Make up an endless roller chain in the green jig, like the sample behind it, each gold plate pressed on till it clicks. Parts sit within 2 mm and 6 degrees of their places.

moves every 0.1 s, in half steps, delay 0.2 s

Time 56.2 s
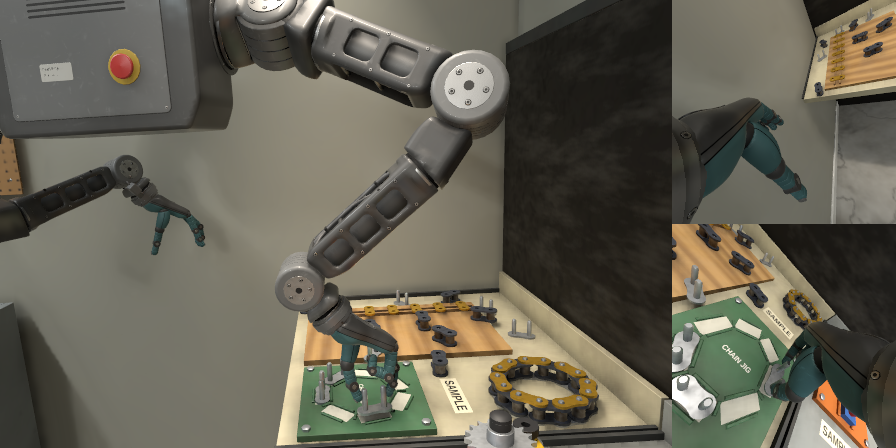C511 R510601418501600491597501523022t515521624i515572625m507545563r490543556e547489410 L397563531500600500421500439096t515512623i521394624m504394625r487393622e327532445

R501506503
R499504502502500501500
R498502499506500502500
R499502496513500504500
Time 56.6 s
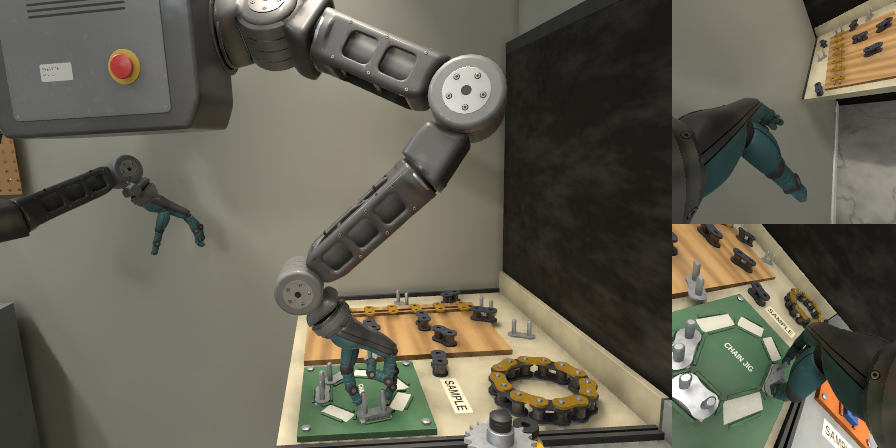C511 R510603418502599490597501523022t515521624i515572625m507545563r490543556e546491409 L397563531500600500421500439096t515512623i521394624m504394625r487393622e327532445

R502504492517500505500t500509498i502491498
R502504494511500504500t500503500i501497500
Rt500499500i500501500
Rt500497500i499503500
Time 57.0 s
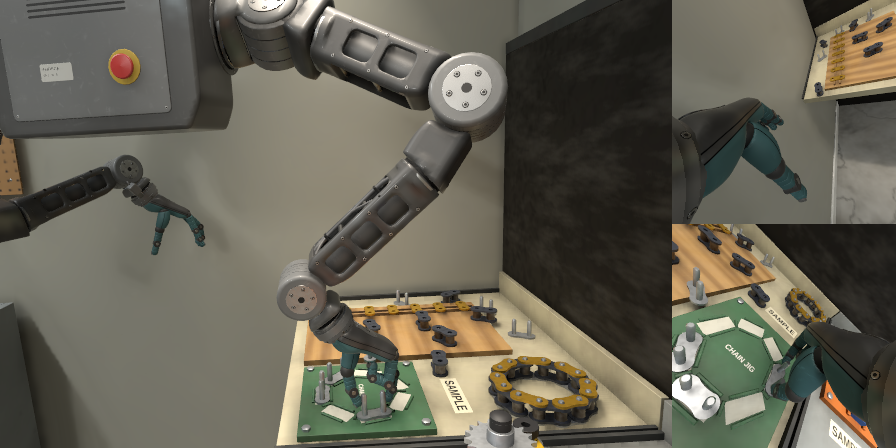C511 R510604418499600498597501523022t515521624i515572625m507545563r490543556e546490408 L397563531500600500421500439096t515512623i521394624m504394625r487393622e327532445

Rt500495500i499505500
Rt500494500i500506500m500499505r500498504
Rt500496500i500503500m500499506r500499505
Rt500499500m500500506r500499505
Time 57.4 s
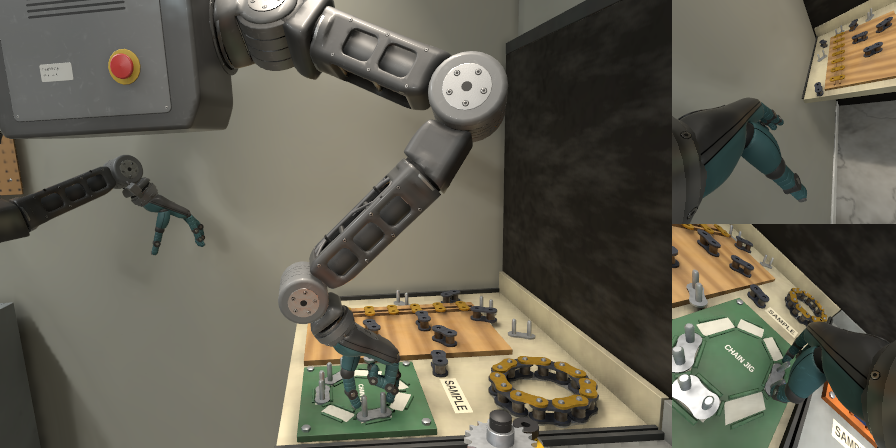C511 R510604417499600500597501523027t515518624i514576625m507545563r490543556e546490408 L397563531500600500421500439096t515512623i521394624m504394625r487393622e327532445

R500498500m500500506r500499506
R500490500m500499505r500499505
R500480500500498500500m500499504r500499504
R500466506500496500500
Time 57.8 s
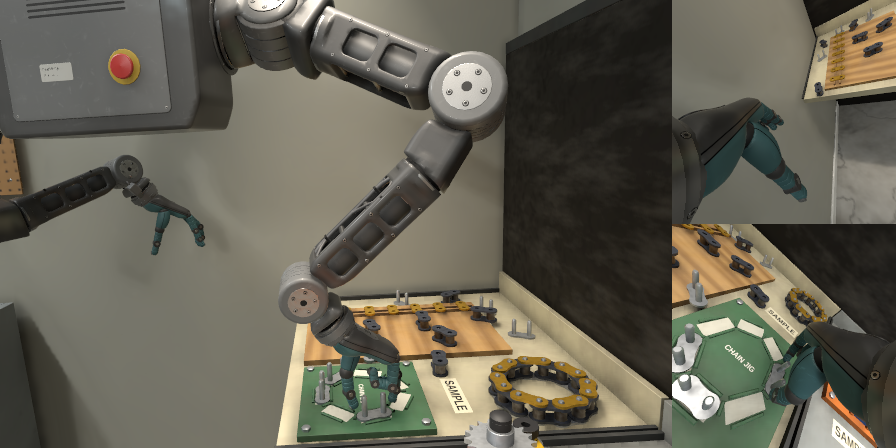C511 R510604417499600500597501523032t515515624i514579625m507544570r490541562e546490408 L397563531500600500421500439096t515512623i521394624m504394625r487393622e327532445

R502458515500492500500
R503466537500482500500
R504482560500472500500
R505494585500460500500
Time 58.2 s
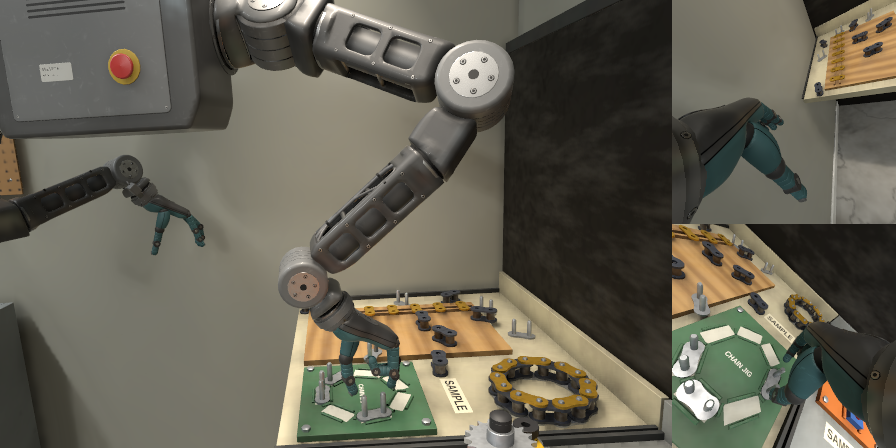C511 R510597419499600500597501526031t515515624i514579625m507543574r490540566e549486410 L397563531500600500421500439096t515512623i521394624m504394625r487393622e327532445

R506500602500452500500
R508500611500446500500
R509500614500446500500
R510500610500448500500
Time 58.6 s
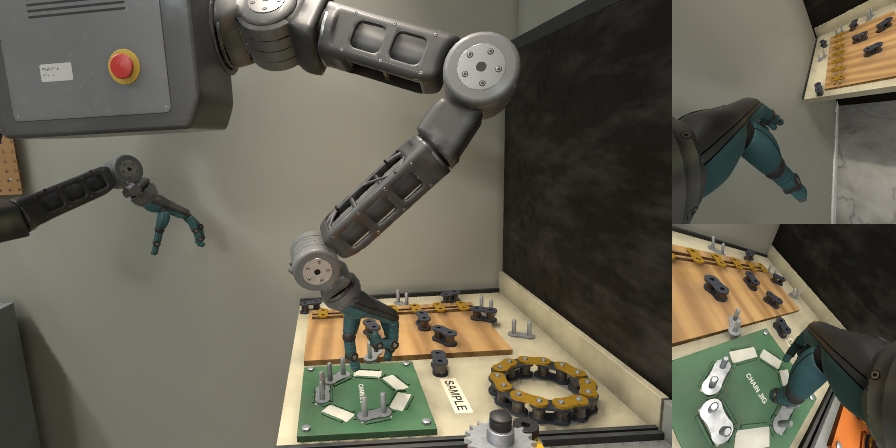C511 R511595436499600499586501552031t515515624i514579625m507543574r490540566e552482416 L397563531500600500421500439096t515512623i521394624m504394625r487393622e327532445

R509502601499450502500
R506502583499458502500
R504504562500470500500
R501504536500482500500
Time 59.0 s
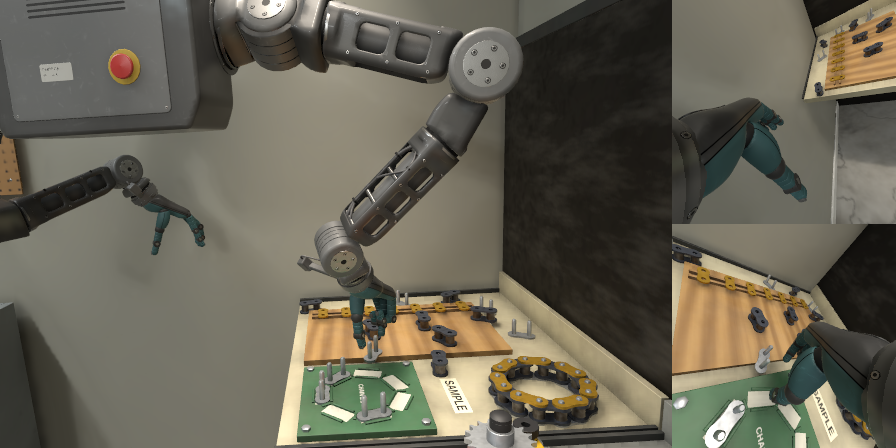C511 R513595459499600499559501581031t515515624i514579625m507543574r490540566e556478423 L397563531500600500421500439096t515512623i521394624m504394625r487393622e327532445

R502504515
R501502504500498500500
hold
R500500500
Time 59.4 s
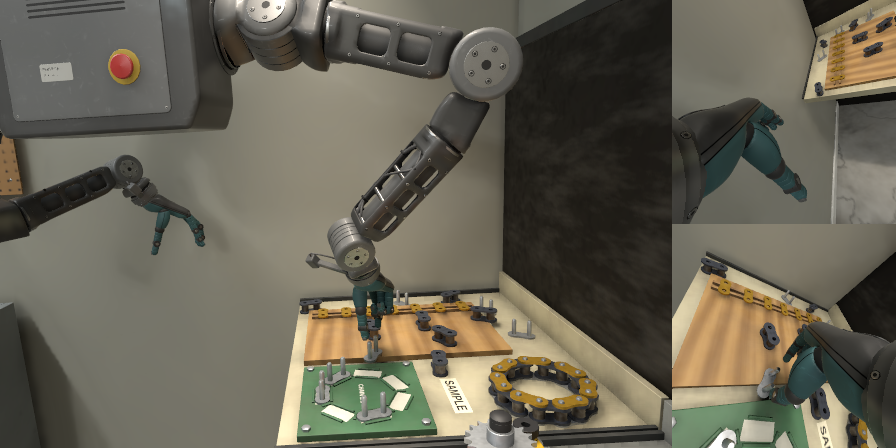C511 R513596468500600498546502589031t515515624i514579625m507543574r490540566e556477425 L397563531500600500421500439096t515512623i521394624m504394625r487393622e327532445

hold
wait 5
R500510500502498501500
R500522500
R499530497502498501500
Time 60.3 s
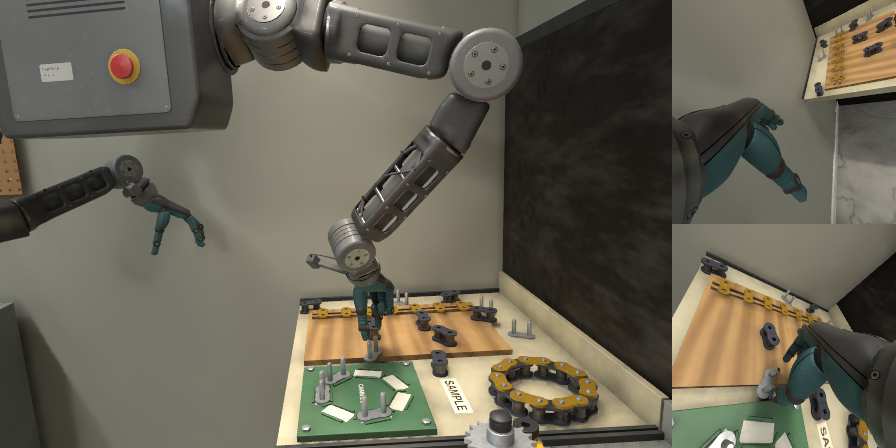C511 R513596469500600498546502589031t515515624i514579625m507543574r490540566e556477425 L397563531500600500421500439096t515512623i521394624m504394625r487393622e327532445

R498530499502498501500t500501500i500499500
R500524500t501506500i501494500m500500499r500500499
R500516500t500505500i500495500m500500501r500500501
Rt500505500i500495500
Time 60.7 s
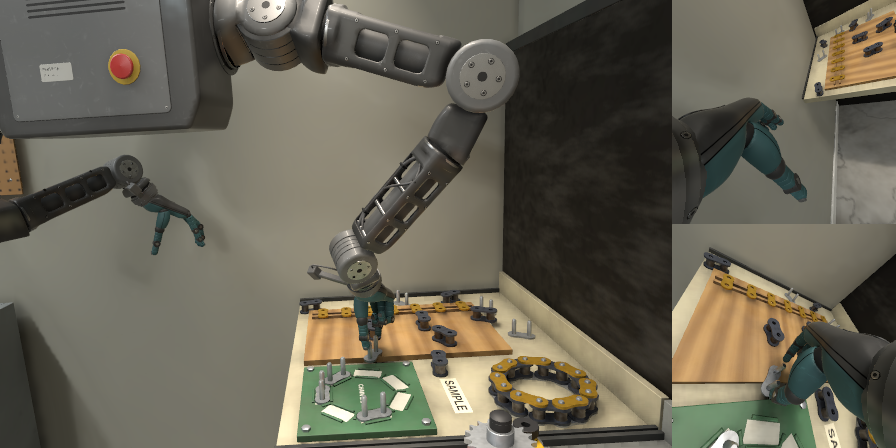C511 R513601468499600500544500590031t515515624i514579625m507543574r490540566e555482423 L397563531500600500421500439096t515512623i521394624m504394625r487393622e327532445

Rt500504500i500495500m500500501r500500501
Rt500500499i500499500
Rt500504499i501495499m500500499r500500499
Rt500509498i501491498m500500497r500500497
R500498500t501512498i502489498
